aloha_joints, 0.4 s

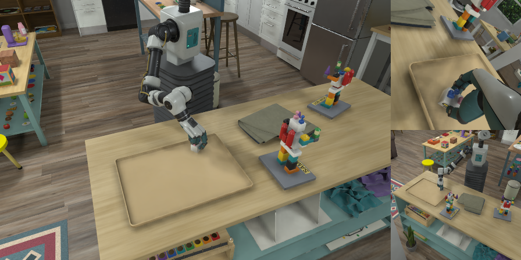R joints 30 35 96 43 -82 -9, 560 -397 36, 0 0 -100, 97 25 0, 30, tips 15 23 124, 23 69 125, 6 69 125, -9 40 58, -21 40 53. Torso joints 262. Base. Camera 1238 -1013 833, -59 53 -62, 67 74 -1
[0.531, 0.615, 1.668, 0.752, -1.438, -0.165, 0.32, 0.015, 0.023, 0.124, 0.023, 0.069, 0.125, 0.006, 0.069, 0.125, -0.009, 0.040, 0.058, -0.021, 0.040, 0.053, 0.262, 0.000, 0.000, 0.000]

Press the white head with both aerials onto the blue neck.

[0.557, 0.630, 1.689, 0.766, -1.478, -0.145, 0.16, 0.017, 0.047, 0.117, 0.022, 0.056, 0.122, 0.006, 0.058, 0.121, -0.010, 0.042, 0.057, -0.021, 0.042, 0.051, 0.262, 0.000, 0.000, 0.000]
